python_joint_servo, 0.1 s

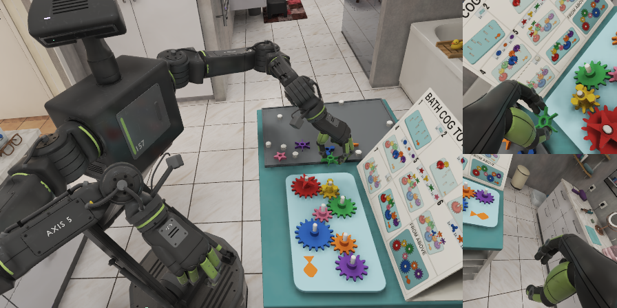R joints 99 72 -83 133 68 -86 68, 411 -267 182, -1 0 -100, 99 -13 -1, 45, tips 15 17 124, 24 76 125, 7 77 125, -10 40 66, -22 39 59. L joints 74 54 -75 108 50 -75 60, 535 239 79, -1 0 -100, -100 -8 1, 27, tips 15 -25 124, 23 -67 125, 7 -67 125, -10 -42 56, -22 -41 51. Torso joints 400. Base. Camera 685 -500 738, -43 64 -64, 88 46 -12
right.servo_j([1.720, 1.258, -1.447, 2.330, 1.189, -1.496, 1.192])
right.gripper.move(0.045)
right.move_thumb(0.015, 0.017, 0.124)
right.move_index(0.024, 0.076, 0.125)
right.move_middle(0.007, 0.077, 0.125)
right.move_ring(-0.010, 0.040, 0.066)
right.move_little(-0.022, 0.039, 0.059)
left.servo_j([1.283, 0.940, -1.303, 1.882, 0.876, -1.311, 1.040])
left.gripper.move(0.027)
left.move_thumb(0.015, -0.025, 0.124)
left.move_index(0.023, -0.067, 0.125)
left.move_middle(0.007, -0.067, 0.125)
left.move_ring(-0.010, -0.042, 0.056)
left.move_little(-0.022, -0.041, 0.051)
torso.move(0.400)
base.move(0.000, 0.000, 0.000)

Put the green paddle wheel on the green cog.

right.servo_j([1.716, 1.261, -1.450, 2.333, 1.185, -1.492, 1.194])
right.move_thumb(0.015, 0.016, 0.124)
right.move_index(0.024, 0.077, 0.125)
left.servo_j([1.325, 0.799, -1.323, 1.745, 0.890, -1.285, 0.977])
left.gripper.move(0.012)
left.move_thumb(0.015, -0.034, 0.122)
left.move_index(0.023, -0.063, 0.124)
left.move_middle(0.006, -0.062, 0.123)
left.move_ring(-0.010, -0.043, 0.056)
left.move_little(-0.021, -0.041, 0.052)
torso.move(0.401)
